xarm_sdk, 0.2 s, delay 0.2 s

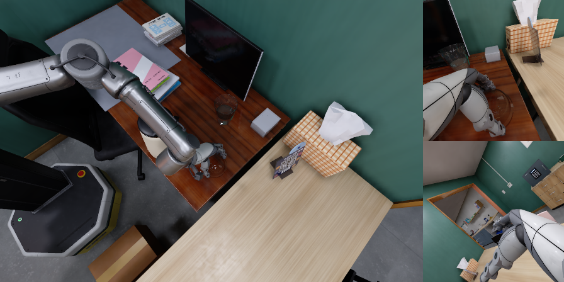R 680 -31 375, -8 100 -5, 99 9 11, 104, tips 9 -10 133, 25 112 135, 7 113 135, -11 113 131. L 553 739 24, 38 9 -92, 22 -97 0, 85, tips 10 0 134, 25 -98 136, 7 -105 135, -12 -104 131. Camera 696 566 780, -28 28 -92, 69 72 1
right.set_servo_cartesian([680.0, -31.3, 375.4, 116.2, -83.2, 158.8])
right.set_gripper_position(850)
right.move_thumb(8.8, -9.9, 133.1)
right.move_index(24.9, 112.2, 134.9)
right.move_middle(6.5, 112.7, 135.4)
right.move_ring(-11.4, 113.1, 131.4)
left.set_servo_cartesian([553.5, 738.8, 24.0, 180.0, -23.1, 13.0])
left.set_gripper_position(697)
left.move_thumb(10.3, -0.2, 134.1)
left.move_index(24.9, -97.7, 135.9)
left.move_middle(6.6, -105.2, 135.4)
left.move_ring(-11.6, -104.3, 131.4)

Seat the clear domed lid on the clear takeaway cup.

right.set_servo_cartesian([680.1, -31.1, 375.4, 115.7, -83.1, 159.3])
left.set_servo_cartesian([554.0, 738.7, 31.8, 180.0, -23.1, 13.0])
left.set_gripper_position(537)
left.move_thumb(10.3, -7.2, 134.1)
left.move_index(24.9, -93.9, 135.5)
left.move_middle(6.8, -102.3, 135.0)
left.move_ring(-11.7, -101.5, 131.9)
